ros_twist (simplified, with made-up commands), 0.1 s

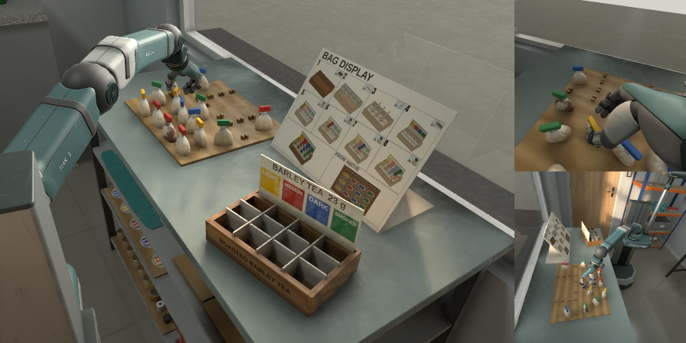R 732 -450 90, 48 29 -83, 15 -96 -25, 39, tips 15 20 124, 21 73 125, 4 74 125. Base. Camera -475 -173 642, 74 -34 -57, -39 -92 5

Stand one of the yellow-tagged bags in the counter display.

twist: {linear: {x: -0.001, y: 0.006, z: -0.015}, angular: {x: 0.00, y: 0.00, z: 0.00}}
gripper: {position: 0.021}
thumb: {thumb_x: 0.000, thumb_y: 0.060, thumb_z: 0.000}
index: {index_x: 0.000, index_y: -0.060, index_z: 0.000}
middle: {middle_x: 0.000, middle_y: -0.070, middle_z: 0.000}
cmd_vel: {linear: {x: 0.000, y: 0.000}, angular: {z: 0.00}}
